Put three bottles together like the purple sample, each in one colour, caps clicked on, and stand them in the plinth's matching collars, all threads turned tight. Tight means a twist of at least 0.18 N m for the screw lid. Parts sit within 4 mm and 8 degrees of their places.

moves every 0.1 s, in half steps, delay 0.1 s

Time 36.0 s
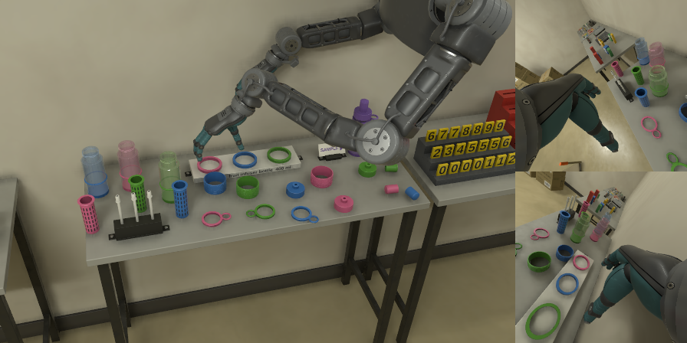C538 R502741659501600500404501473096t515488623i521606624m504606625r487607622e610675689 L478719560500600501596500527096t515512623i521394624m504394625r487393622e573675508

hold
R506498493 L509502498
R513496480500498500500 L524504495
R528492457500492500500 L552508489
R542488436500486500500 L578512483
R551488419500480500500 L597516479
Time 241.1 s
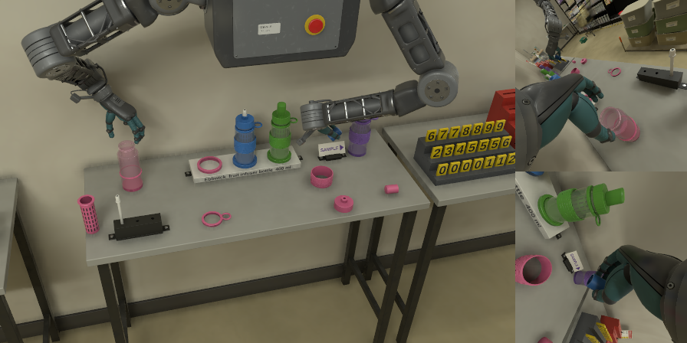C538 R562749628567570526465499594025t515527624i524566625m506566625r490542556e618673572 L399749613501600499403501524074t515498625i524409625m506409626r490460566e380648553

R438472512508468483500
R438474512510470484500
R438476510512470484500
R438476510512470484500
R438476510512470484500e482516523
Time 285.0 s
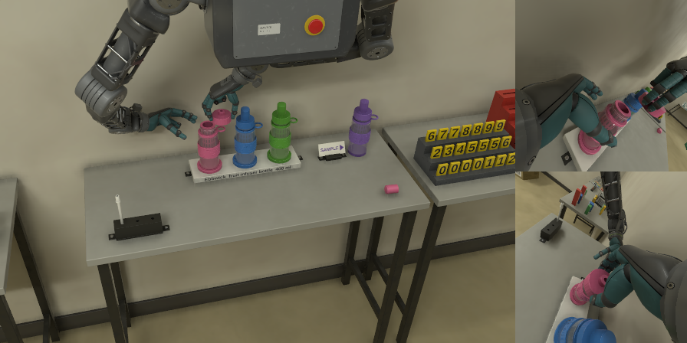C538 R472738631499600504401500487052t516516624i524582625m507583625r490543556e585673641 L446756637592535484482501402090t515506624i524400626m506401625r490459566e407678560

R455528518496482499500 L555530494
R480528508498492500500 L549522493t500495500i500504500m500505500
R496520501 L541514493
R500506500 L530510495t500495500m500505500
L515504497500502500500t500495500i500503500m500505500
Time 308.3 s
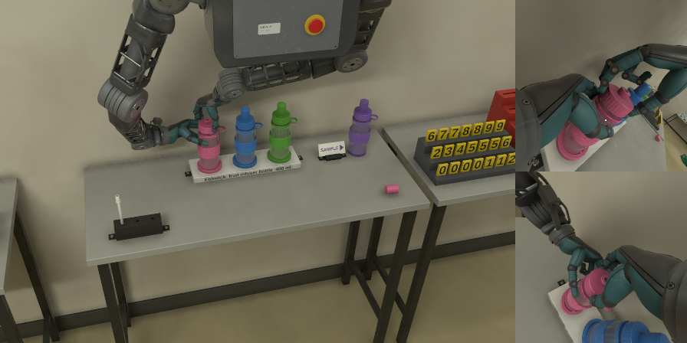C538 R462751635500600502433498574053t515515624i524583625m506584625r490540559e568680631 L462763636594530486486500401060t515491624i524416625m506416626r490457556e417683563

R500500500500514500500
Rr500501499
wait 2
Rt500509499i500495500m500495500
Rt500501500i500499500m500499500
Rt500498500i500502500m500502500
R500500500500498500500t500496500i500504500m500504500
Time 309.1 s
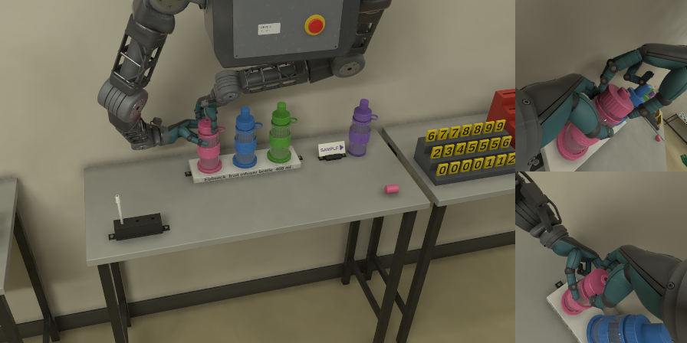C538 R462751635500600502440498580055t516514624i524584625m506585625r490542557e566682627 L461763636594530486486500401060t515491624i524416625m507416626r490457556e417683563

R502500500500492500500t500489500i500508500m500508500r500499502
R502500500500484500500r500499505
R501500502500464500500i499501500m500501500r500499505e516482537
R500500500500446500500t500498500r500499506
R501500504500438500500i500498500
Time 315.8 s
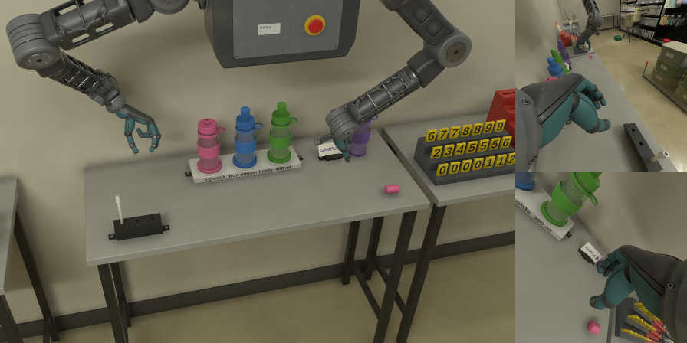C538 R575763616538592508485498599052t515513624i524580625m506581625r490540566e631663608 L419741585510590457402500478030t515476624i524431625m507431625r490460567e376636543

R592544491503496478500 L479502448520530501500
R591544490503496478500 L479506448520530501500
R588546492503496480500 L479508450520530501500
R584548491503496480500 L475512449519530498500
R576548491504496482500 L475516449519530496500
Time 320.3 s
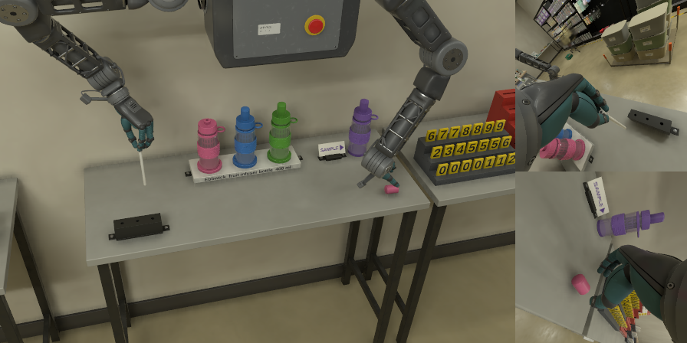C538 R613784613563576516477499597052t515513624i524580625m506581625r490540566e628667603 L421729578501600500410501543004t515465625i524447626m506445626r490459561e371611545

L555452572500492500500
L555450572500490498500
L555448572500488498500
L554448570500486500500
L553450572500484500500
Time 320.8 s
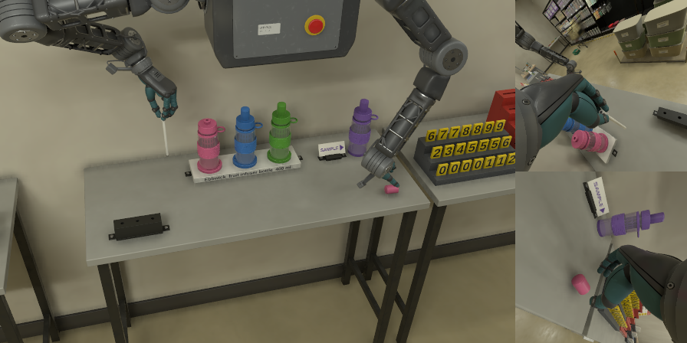C538 R613784613563576516477499597052t515513624i524580625m506581625r490540566e628667603 L435715598501600501407501536004t515465625i524447626m506445626r490459561e372622544

L555454574500482500500
L556460577500480500500
L558466579500480500500
L557474583500480500500
L556482585498480500500
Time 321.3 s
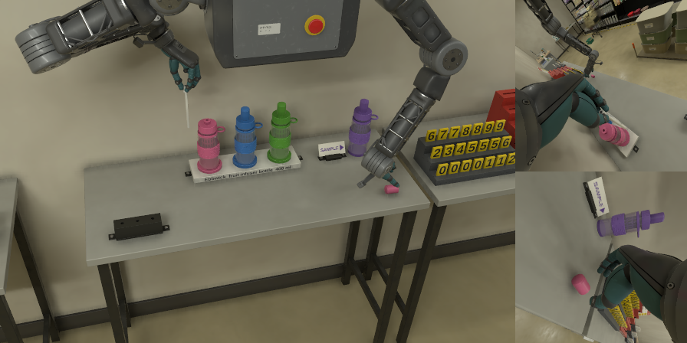C538 R613784613563576516477499597052t515513624i524580625m506581625r490540566e628667603 L451704619500600500402500519004t515465625i524447626m506445626r490459561e378644551

L552496578498480500500
L544510568500482500500
L529520542500488500500
L512522519
L503514505
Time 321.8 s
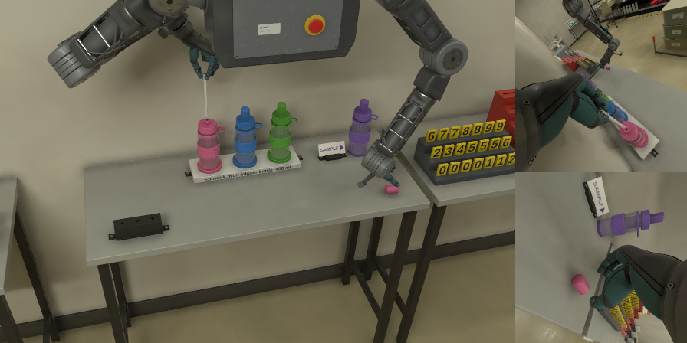C538 R613784613563576516477499597052t515513624i524580625m506581625r490540566e628667603 L462705636500600499400500504004t515465625i524447626m506445626r490459561e389661566

L500504500
Lt499494498i500501499
hold
L500502500
L498508500
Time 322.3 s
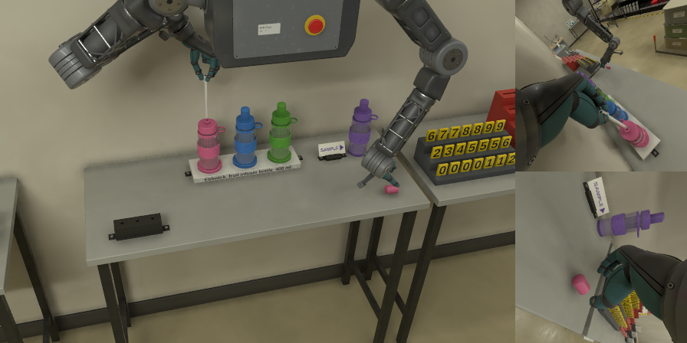C538 R613784613563576516477499597052t515513624i524580625m506581625r490540566e628667603 L462707636500600499400500504004t515465624i524446625m506445626r490459561e389662566

L498514500
L499512498
hold
L500500500
hold
hold
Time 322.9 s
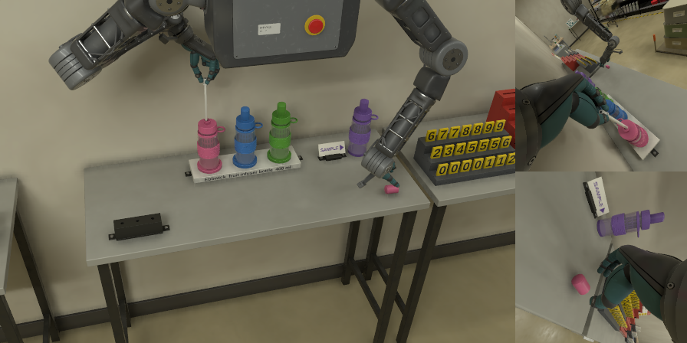C538 R613784613563576516477499597052t515513624i524580625m506581625r490540566e628667603 L462709636500600499400500504004t515465624i524446625m506445626r490459561e389662566

Li499502500m500504498r500500499
L501500502
L504500509
L504500509i500503499
Lt499494498
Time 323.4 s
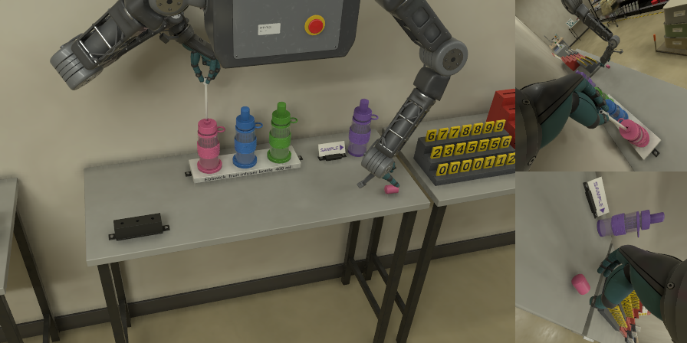C538 R613784613563576516477499597052t515513624i524580625m506581625r490540566e628667603 L462709637500600499400500504004t515465624i524446626m506445626r490459560e390663567

Lm500505498r500499499
hold
Lt500493498
L500500498
L501500494
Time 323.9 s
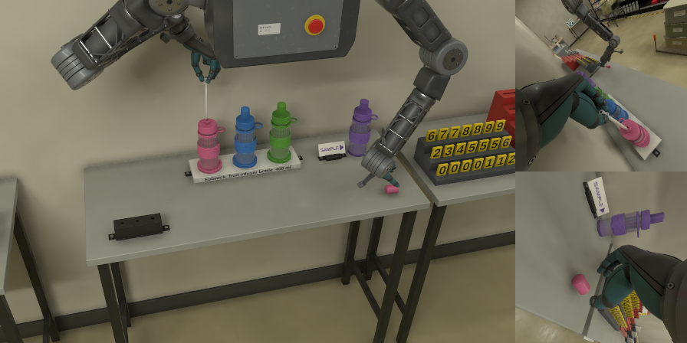C538 R613784613563576516477499597052t515513624i524580625m506581625r490540566e628667603 L462709637500600499400500504004t515465624i524447626m507445626r490458559e390663567

L503500495
L503500497
hold
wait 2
L500500502
hold
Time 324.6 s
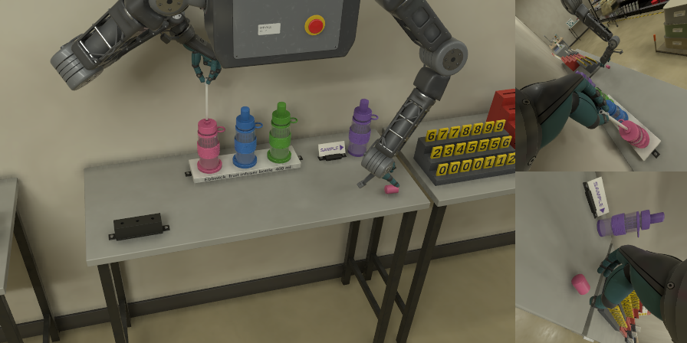C538 R613784613563576516477499597052t515513624i524580625m506581625r490540566e628667603 L463709636500600499400500504004t515465624i524447626m507445626r490458559e390663567

hold
hold
L500504500
L500510500
L500512500
L500510500
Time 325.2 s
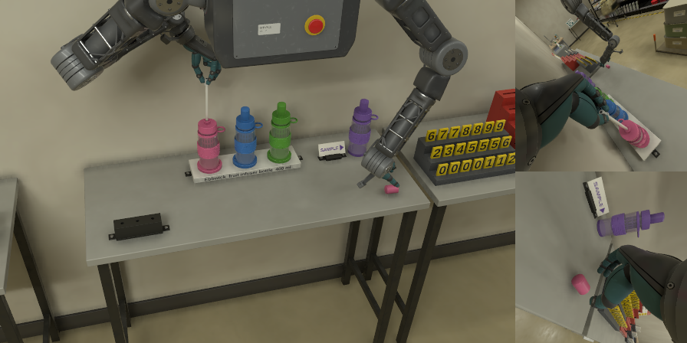C538 R613784613563576516477499597052t515513624i524580625m506581625r490540566e628667603 L463710637500600499400500504004t515465624i524447626m507445626r490458559e390663567

L500506502
hold
L500500500
hold
R500502500t500504500i500495500m500496500 L500502500t501491498i499502499m499506497
R500512498 L498510500t502487496i498504498m499508496r500500499
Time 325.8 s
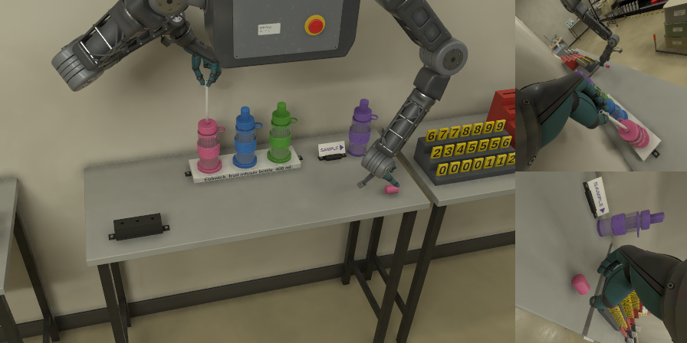C538 R613784613563576516477499597052t515513624i524580625m506581625r490540566e628667603 L463711637500600499400500504004t515465624i524447626m507445626r490458559e391663566

R499522498500500502500t500505500i500495500m500496500 L497520497t502486495i498505498m499509495r500499498
R499536498t500501500i500499500m500500501 L495532495r500499498
R500544500t500505500i500497500m500498500r500500499 L497542497t500489496m499508496r500499498
R500538500t500502500i500499500m500497500r500500499 L499556498t499491498i499504499m499506497
R500526500t500504500i500497500 L500566500r500500499
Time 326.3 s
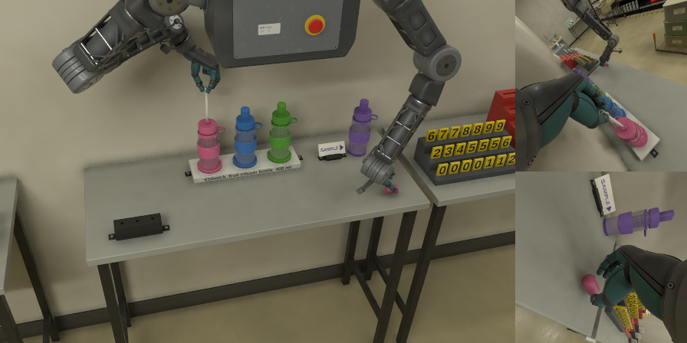C538 R613791613563576516477499597042t515518624i524575626m506577625r490540566e623672601 L462718636500600499400500504003t517464624i523446626m507446625r490457557e391665565

R500514500500502500500t500504500i500495500m500496500r500500501 L500570500t499490497
Rt500504500i500495500m500495500r500500501 L500570500
Rt500504500i500494500 L498562500
Rt500504500i500494500m500495500 L500552500
Rt500504500i500494500m500495500 L500536500
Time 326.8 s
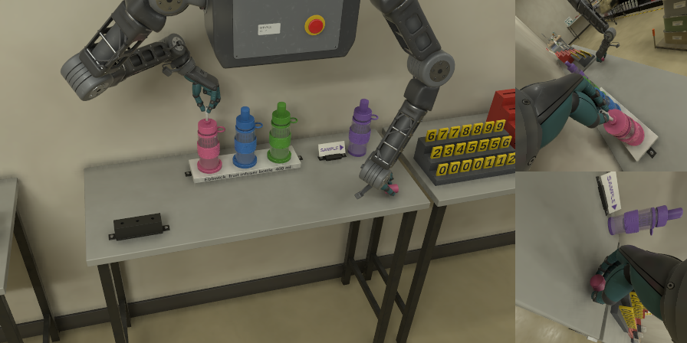C538 R613795613563576515478499598029t515525624i524567626m506569625r490540566e620674600 L462738636500600499400501504003t516464624i524446626m506446625r490457556e397670565

Rt500499500i500499500m500495500 L500522500t499493498i500503499m500505498
Rt500499500m500495500 L500510500t500498499i500501499m500502499
Rt500506499i499496499m500499500r500500499 L500504500t500501500i500499500m500499500
Rt501513497i499493498m500499498r500500497 Lt500503500i500496500m500497500
R500498500t501517496i499492498m500497498 L500496500t500504500i500495500m500495500
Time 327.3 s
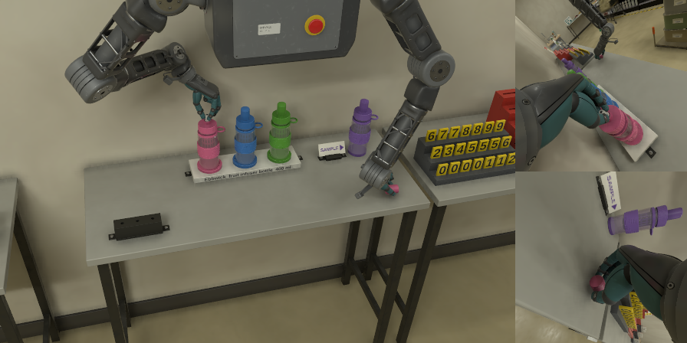C538 R613795613563576515478499598026t515524625i524565626m506565626r490540566e620674600 L462742636500600499400500504005t516466624i524446626m506445626r490457556e398671565

R500484500t501515497m500495498r500500497 L500484500t499513500i499485500m500485500r500502504
R494466501500500502500t501511497i499493498r500500497 L497470497500498500500t499508500i500488500m500488500r500501505
R468450505498500508500t501509498i499494498m500496499r500500497 L479458485500496500500t499504500m500493500r500501505
R439442508496500516500r500500497 L458456468500492500500i500498500r500501505
R415444511495498521500t502510498r500500497e525470526 L437470453500486500500r500501505
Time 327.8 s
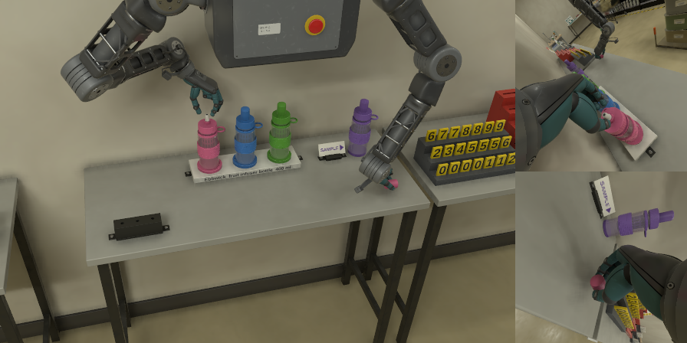C538 R610788613561578515478499598024t515526624i524564625m507566625r490540561e625670602 L460736635500600499400500503029t515475625i524431626m506431626r490458561e395668563

R409446514497498524500t502512497i499493498m499495498e516478526 L425490442500484500500
R406450515497500524500t502513497r500501498 L418504438500482500500i500501500
R407452513495500523500i499492498r500501498 L418512436500480500500
R405454513494500525500t501511498i499493499m500496499 L420520438502478500500
R406454515496500526500t501509498i499494499m500497499r500501499 L422526439502476500500
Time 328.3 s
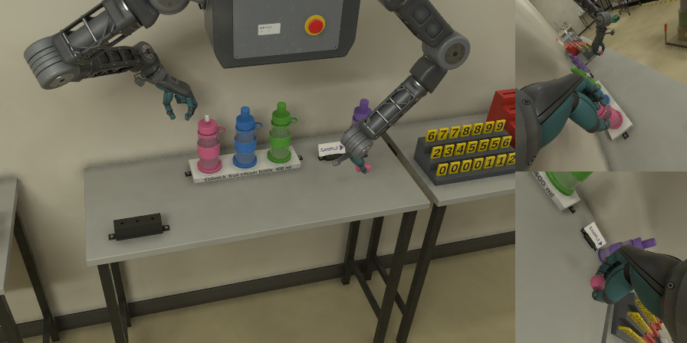C538 R585774617543590511478499598024t515526624i524564625m506566625r490541557e630664607 L440734619500600499401500487028t515475625i524432626m506431626r490459566e382649546

R406454515496502526500 L425530435502476500500
R406452515496502526500r500502499e494502517 L427532432500476500500
R407450513496502526500 L434532429498476500500
R408450516496502528500 L442532433498478500500
R410448516494504527500 L455526445498484500500
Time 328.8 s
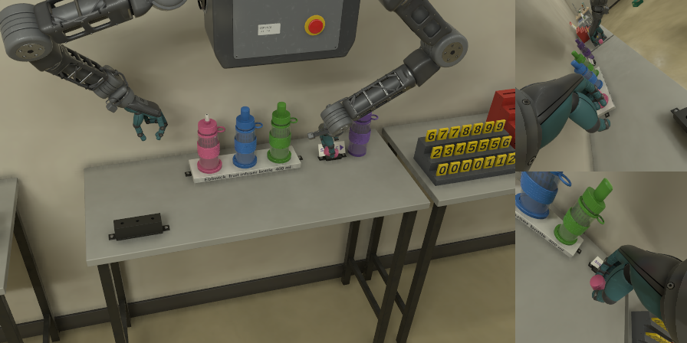C538 R559761620520598506480498598024t515526624i524564626m506566625r490543556e629664611 L420741601500600500406501465028t515475625i524432626m506431626r490459566e375628539

R412448519496506528500 L469516464500490500500
R412446519497506530500e485510513 L483506484
R414446517495508532500e482510514
R414446519495508532500e479514512
R410450518497506532500e473522508
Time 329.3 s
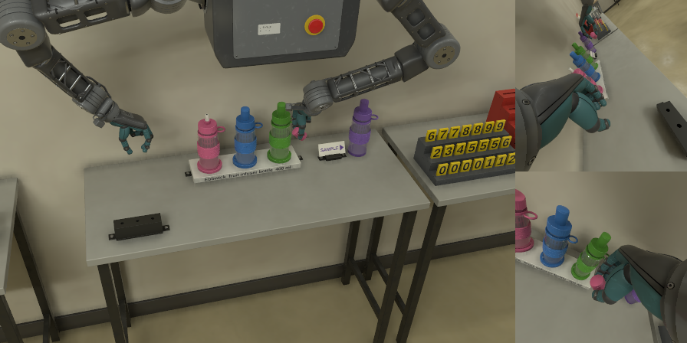C538 R533747625493600501486498599024t515526624i524564626m506566625r490543556e625667614 L413745593500600500410501457028t515475625i524432626m506432626r490459566e374622539

R408456518499506533500e468526507 L500500498e501502496
R406462517497506532500e462528506 Le501502494
R403468519496504534500e458528505
R401474518498504534500e454530504
R399478518498502534500e448530502 L500500500
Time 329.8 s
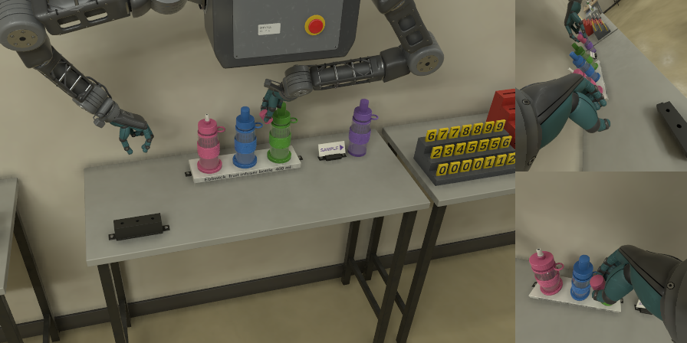C538 R506735629463593498492499600024t515526624i524564626m506566625r490543556e616674615 L413745592500600500410500457028t515475625i524432626m506432626r490459566e374623539

R398484515498500534500e446530502
R399488518499502533500e442530501
R399492518499502533500t502512498i499493498m500496499e438528500
R402498516499500533500t502513497i499492498e437526496
R411506514497500530500m500495498e440524492
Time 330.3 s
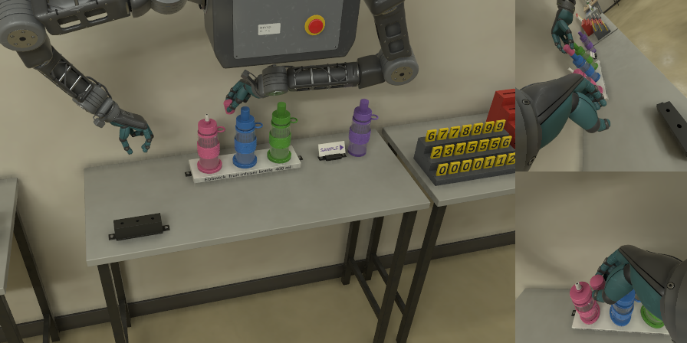C538 R474730634434575498494498600024t515526625i524564626m506566625r490543556e596683616 L413745592500600500410500457028t515475625i524432626m506432626r490459566e374623539

R436512510499500522500e455516492
R466516506499500512500i499492497
R487514503t501511497i499493498m500496499
Rt501509498i499494498m500497499
hold
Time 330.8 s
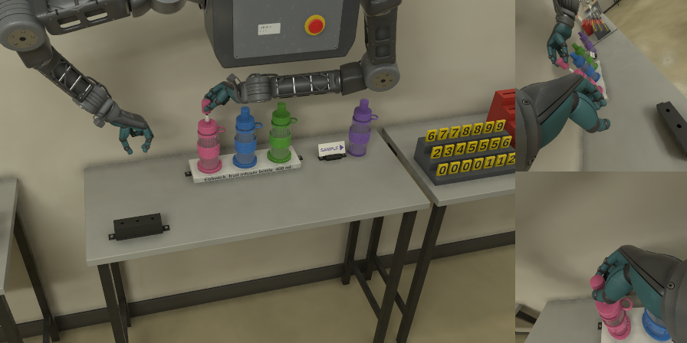C538 R462732636424565496494499600024t515526625i524564626m506566625r490543556e589686614 L413745592501600500410500457028t515475625i524432626m506432626r490459566e374623539

hold
R502514499499500498500t502515496i499491498m500494498r500499501
R504528501495500495500t503522493i498488496m499491497
R499526504488500491500t503523493
R494516507481502485500i498487496m499490497r500501500
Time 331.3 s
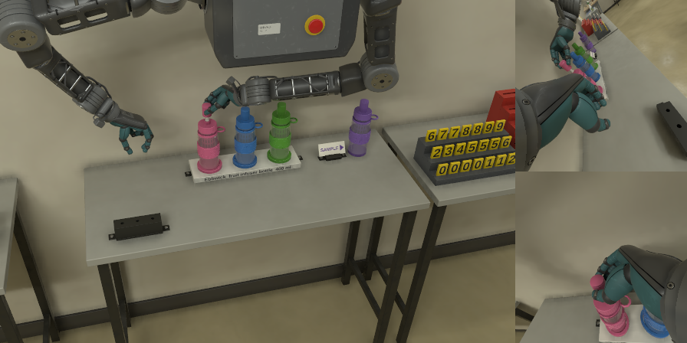C538 R462736636426567494494502600023t515527624i524564626m506565625r490542556e589686614 L413745592501600500410500457028t515475625i524432626m506432626r490459566e374623539

R494512509479500483500
R494512507481498485500
R497508505488500491500
hold
hold
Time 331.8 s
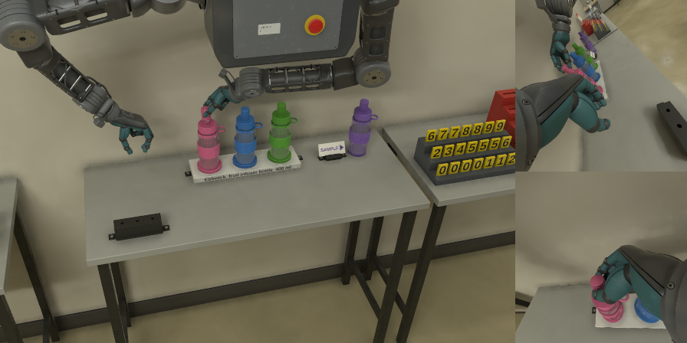C538 R461740637434573484496517598023t516527624i524564626m506565625r490544556e584685619 L413745592500600500410500457028t515475625i524432626m506432626r490459566e374623539

hold
R500500500503498497500
R500502500506498493500
R500502498
R503504497e501498504
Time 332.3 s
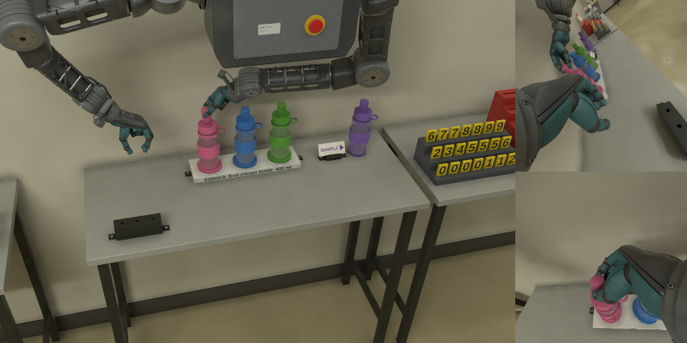C538 R461740637436576486495515599023t516527624i524564626m506565625r490544556e583685619 L413745592500600500410500457028t515475625i524432626m506432626r490459566e374623539

hold
hold
R503502497503500503500
R503504497509500506500
R503506495512500509500
